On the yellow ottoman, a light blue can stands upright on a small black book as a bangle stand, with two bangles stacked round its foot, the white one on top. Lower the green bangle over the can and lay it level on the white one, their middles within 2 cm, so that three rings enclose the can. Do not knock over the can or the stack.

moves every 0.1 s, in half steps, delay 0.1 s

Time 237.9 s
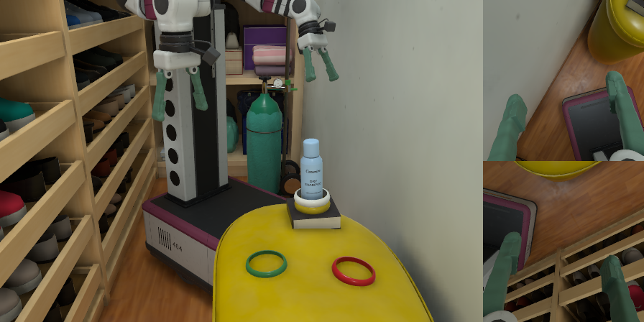C522 R468559462500600500430500429100e437500515 L559559547524588458428487432100e507496614

hold
R509498489498500496500
R522498470491500491500
R538496447485500483500
R553494428480500477500
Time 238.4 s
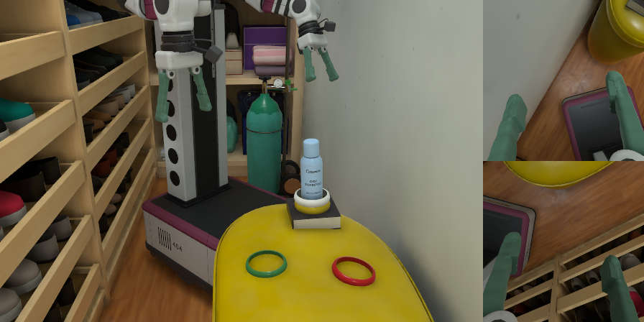C522 R471559457505600496430500429100e437500513 L559559547524588458428487432100e507496614

R561492418476500474500
R564492413476500472500
R566492413474500470500
R564490413474500470500
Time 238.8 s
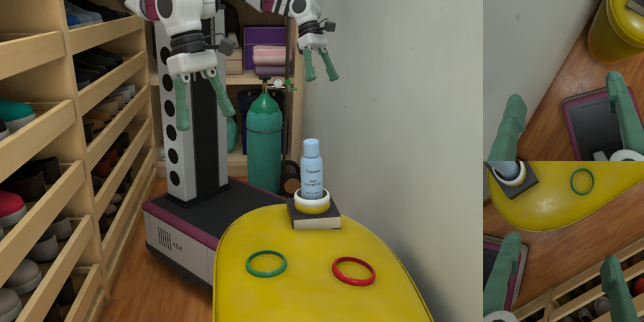C522 R485557439525595479430503428100e440500504 L559559547524588458428487432100e507496614

R564488413474500472500
R564488413474500472500
R562490416474500470500
R562490416474500470500
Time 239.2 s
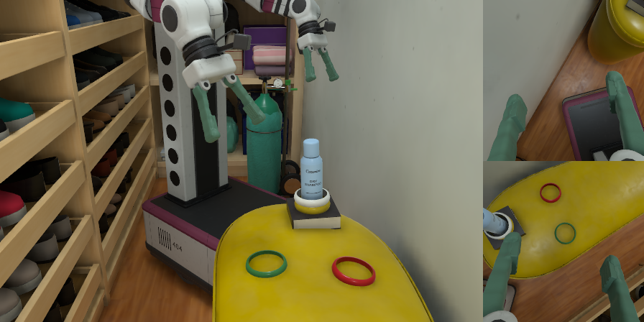C522 R500555420545581463431505427100e446498495 L559559547524588458428487432100e507496614

R553490428476500476500
R540492445483502481500
R524494466489502489500
R509496487
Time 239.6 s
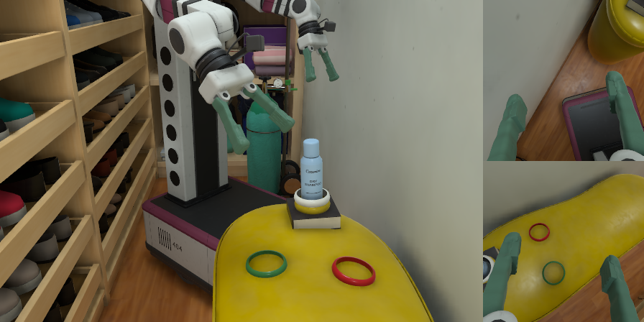C522 R510554405557566452432506427100e455495486 L559559547524588458428487432100e507496614

hold
hold
hold
R500504500 L500502500
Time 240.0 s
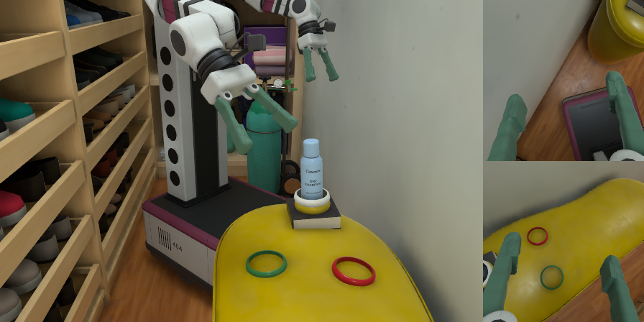C522 R511553405558565451432505427100e456495485 L559559547524588458428487432100e507496614

R500512500e500510500 L500510500e500512500
R500522500e500524500 L500522500e500524500
R500532500e498534500 L500532500e500534500
R500540500e500538500 L500540500e500538500
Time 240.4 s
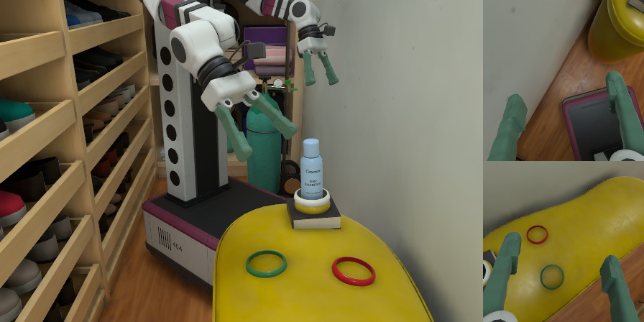C522 R511556405558565451432506427100e456497485 L559561547524588458428487432100e507499614

R500548500e504538498 L500550500e502540500
R500548500e504538498 L500548500e502540500
R500542500e502540500 L500540500e500540500
R500538500e500540500 L500538500e500540500
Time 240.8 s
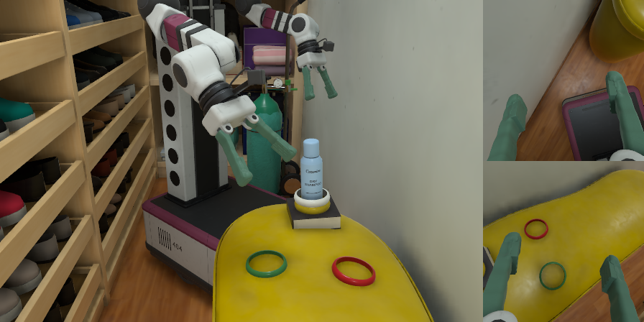C522 R511568405558565451432505427100e457506484 L559573547524588458428487432100e507508614

R500538500e500540500 L500540500e500540500
R500540500e500540500 L500540500e500540500
R500542500e500540500 L500540500e500540500
R500538500e498540500 L500538500e500540500
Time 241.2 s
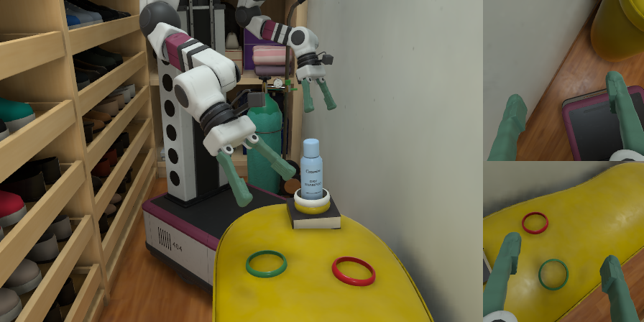C522 R511577405558565451432505427100e457515484 L559582547524588458428487432100e508517614

R500538500e498540500 L500538500e500540500
R498540500e500540500 L500540502e500540500
R500540500e500540500 L500542500e500540500
R500540500e500540500 L500540500e500540500
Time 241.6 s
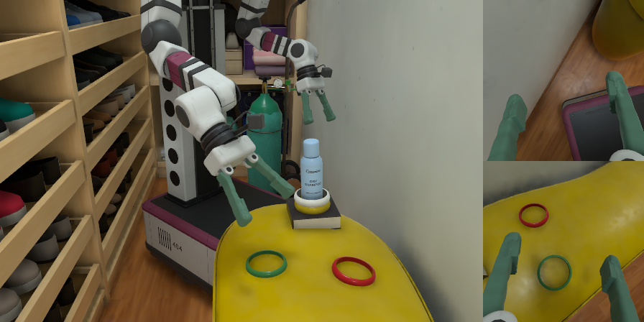C522 R511586405558565451432505427100e457524484 L559591547524588458428487432100e508526614

R500538500e500540500 L500536500e500540500
R500538500e500540500 L500538500e500540500
R500540500e500540500 L500542500e500540500
R500540500e500540500 L500540500e500540500
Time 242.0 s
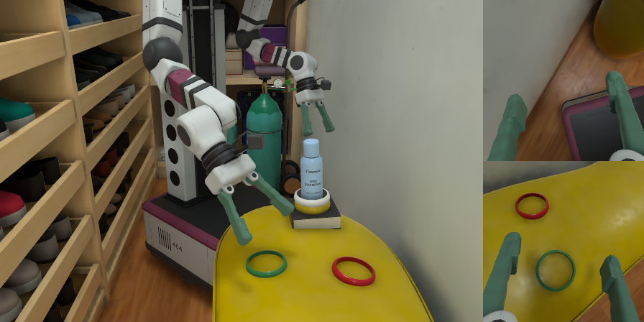C522 R511595405558565451432505427100e457533484 L559600547524588458428487432100e508535614

R500538500e500540500 L500536500e500540500
R500532500e496540502 L500532500e498538502
R500524500e492538503 L500524500e498536502
R500514500e494524502 L500514500e498522502
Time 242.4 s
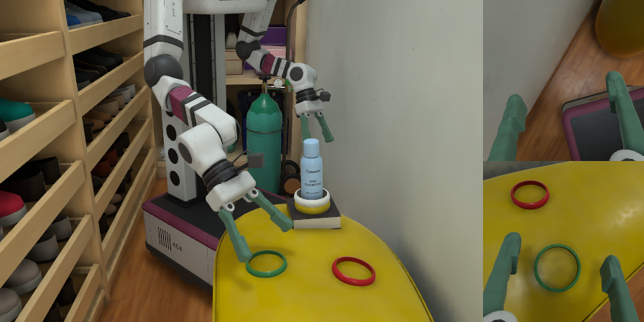C522 R511602405558565451432506427100e456542484 L559607547524588458428487432100e507544614

R500504500
hold
hold
hold
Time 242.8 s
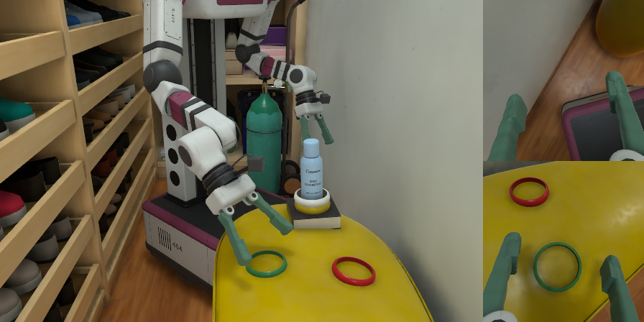C522 R511603405558565451432505427100e456545485 L559608547524588458428487432100e507547614

R502512500500500500496
R502524500
R500530500
R500532500
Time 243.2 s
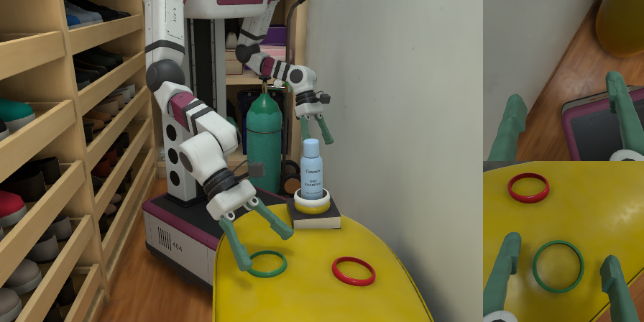C522 R511607405558565451432506427100e457545484 L559609546524588458428487432100e507547614

R502526500500500500494
R502518500
R500510500
hold
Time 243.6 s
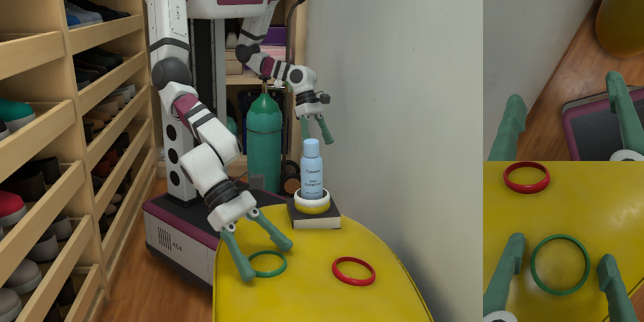C522 R511612405558565451432506427092e461543481 L560609546524588458428487432100e507547614

hold
R500500500500500500474
hold
hold
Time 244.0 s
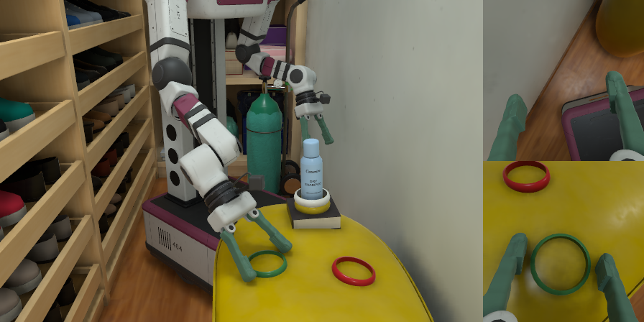C522 R511612405558565451432505427084e461543481 L559609547524588458428487432100e507547614

hold
hold
hold
hold
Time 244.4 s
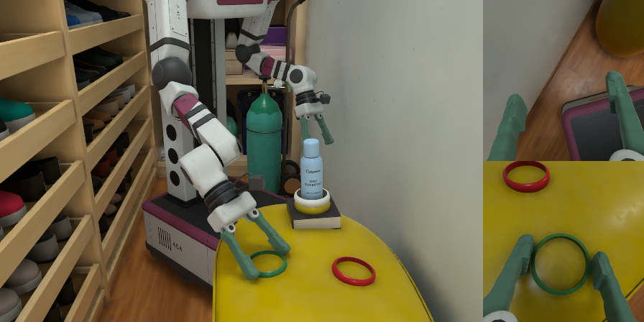C522 R511612405558565451432505427073e461543481 L559609546524588458428487432100e507547614

hold
R500478502
R500452504500498500500
R501426512500494500500
R505408520498488500500
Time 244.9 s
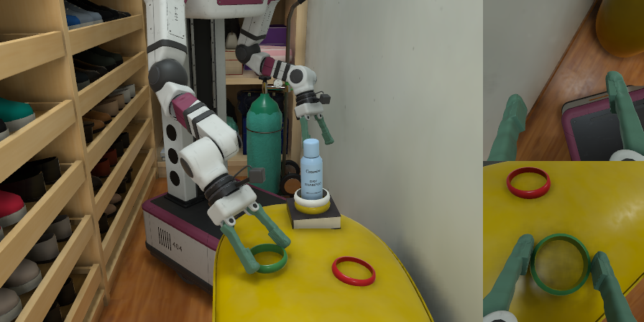C522 R511607405558565451432505427073e458545484 L560609546524588458428487432100e507547614

R512400527498484500500
R518402533498482500500
R525406540498480500500
R531410548500480500500
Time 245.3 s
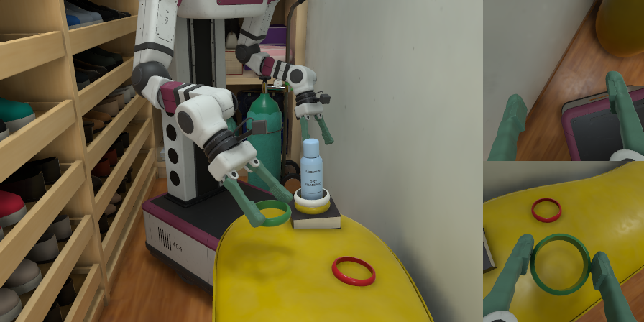C522 R513586411562565456440504420073e448546488 L559609546524588458428487432100e507547614

R536416556500480502500
R542424561498480502500
R547436571500482500500
R552448579500482500500
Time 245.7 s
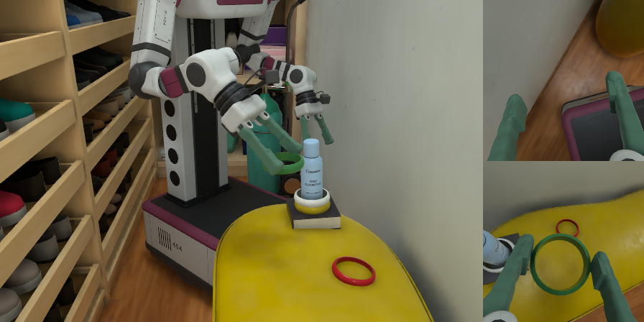C522 R521567423566566464451502413073e447546489 L559609546524588458428487432100e507547614

R556468584500482500500
R554486585500482502500
R545502569500486502500
R531510548
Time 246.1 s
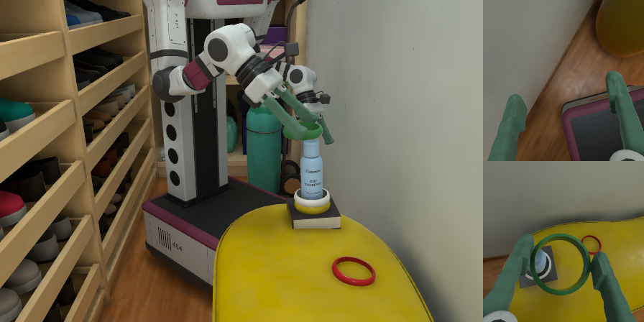C522 R532560441570566472463501407073e460551500 L559609547524588458428487432100e507547614

R516508525
hold
R502502502
hold
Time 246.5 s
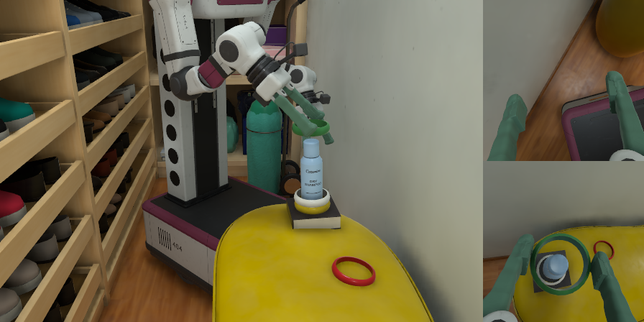C522 R536561447570566475465501406073e467552507 L559609547524588458428487432100e507547614

R500502500
R500512500500500498500
R502528498
R504548498498498498500
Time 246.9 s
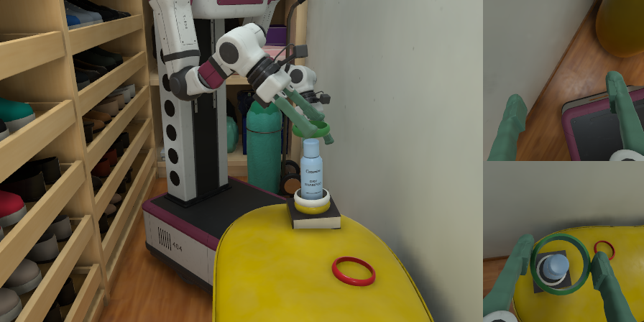C522 R536562447570566475465501406073e466552507 L560609547524588458428487432100e507547614

R504562500
R504570500
R504574500
R504574500
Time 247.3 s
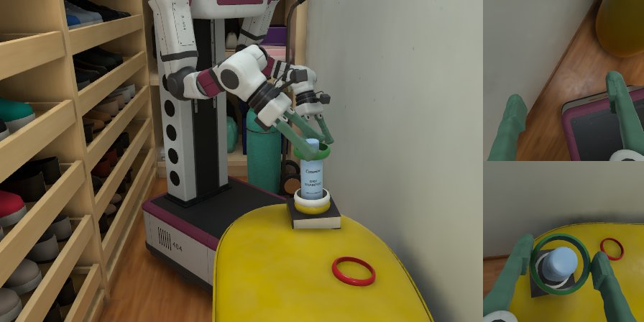C522 R537575447571565475466501406073e465552511 L560609547524588458428487432100e507547614

R504570500
R502556500
R502542500
R502528500
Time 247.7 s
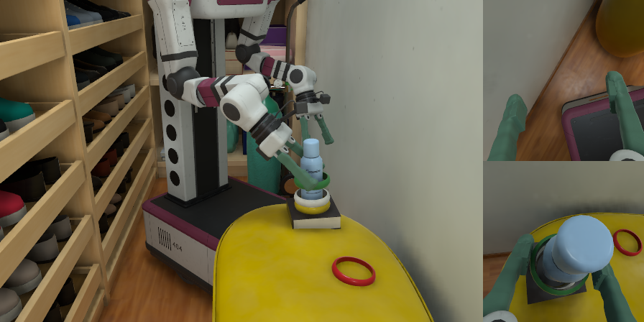C522 R538591446572565475466501406073e464552511 L560609547524588458428487432100e507547614

R500518500
R500508500
hold
R500500500
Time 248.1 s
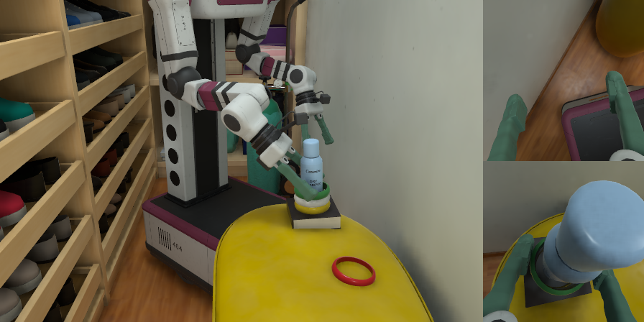C522 R538595446571565475466501406073e465552511 L560609547524588458428487432100e507547614

hold
R500500500500500500516
hold
hold
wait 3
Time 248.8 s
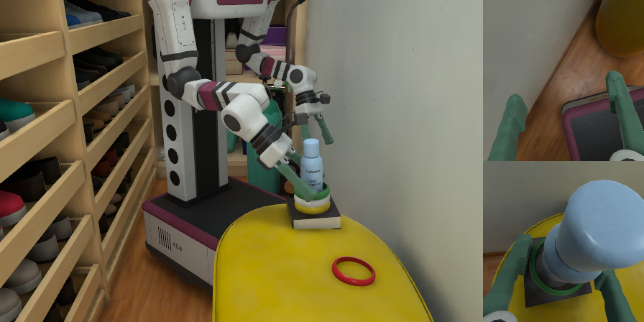C522 R538595446571565475466501406081e465552511 L559609546524588458428487432100e507547614

R498498502500500500511
R488490505
R475478510
R459462515
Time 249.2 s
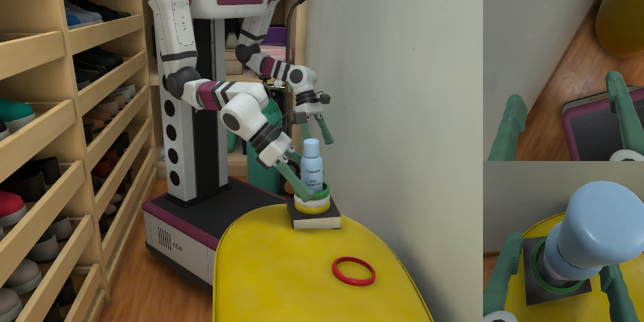C522 R537594447571565475466501406100e464553512 L560609546524588458428487432100e507547614

R447450520
R441446520
R441448520
R455458517
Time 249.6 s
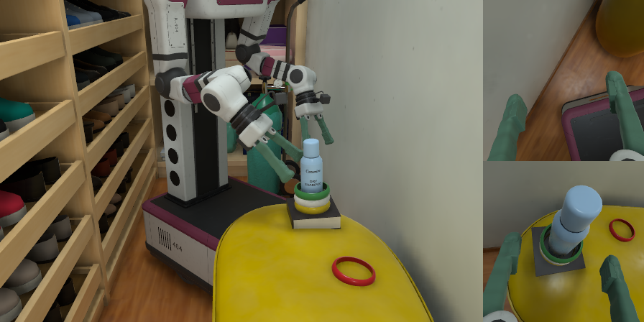C522 R526584451571565474466500406100e454553517 L559609547524588458428487432100e507547614

R471472512
R484486505
hold
R500500500
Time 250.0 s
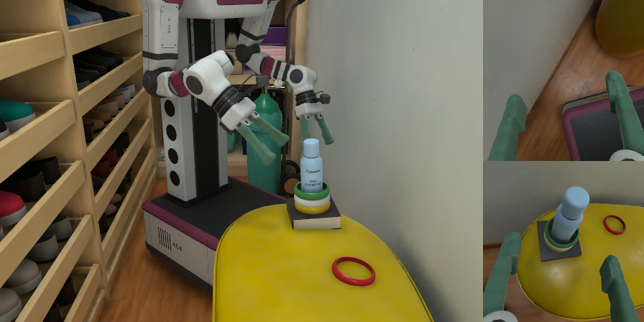C522 R519577454571565474466500406100e447553519 L560609547524588458428487432100e507547614

hold
hold
hold
hold
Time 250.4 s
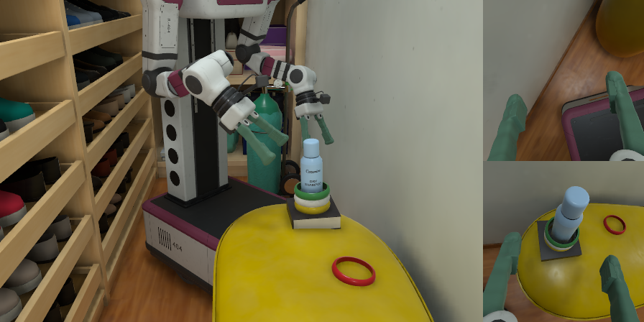C522 R519577454571565475466501406100e447553519 L560609547524588458428487432100e507547614

hold
hold
hold
hold
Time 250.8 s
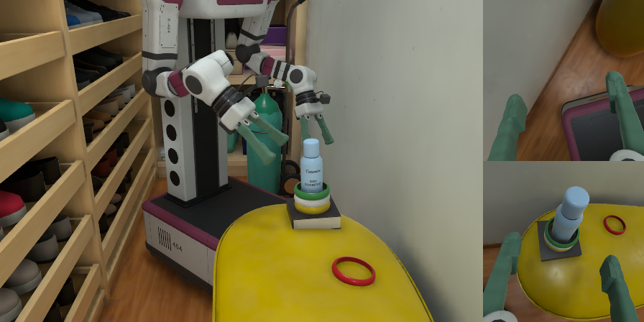C522 R519577454571565475466501406100e447553519 L559609547524588458428487432100e507547614

done
